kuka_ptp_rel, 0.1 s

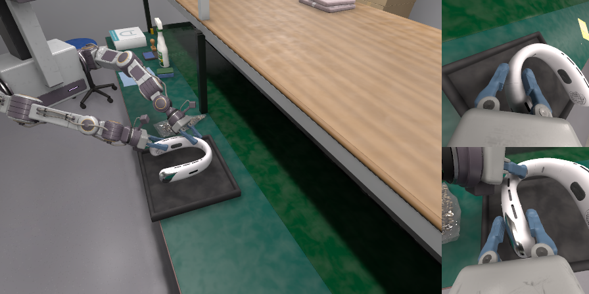R joints 101 -5 48 44 1 -15 112, 618 85 105, 56 67 -49, 82 -54 21, 36. L joints 101 8 59 38 36 7 148, 695 181 105, 82 6 -56, 21 -95 21, 22. Torso joints 313. Base. Camera 1239 -387 757, -45 60 -66, 80 60 0

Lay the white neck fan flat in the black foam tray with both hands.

R: PTP_REL {A1 -1.76, A2 -0.73, A3 -0.38, A4 -2.14, A5 -0.75, A6 -1.26, A7 -0.72}
R: GRIP(26.2)
L: PTP_REL {A1 -1.59, A2 -1.28, A3 -0.40, A4 -2.72, A5 -0.74, A6 -0.70, A7 -0.40}
L: GRIP(0.0)
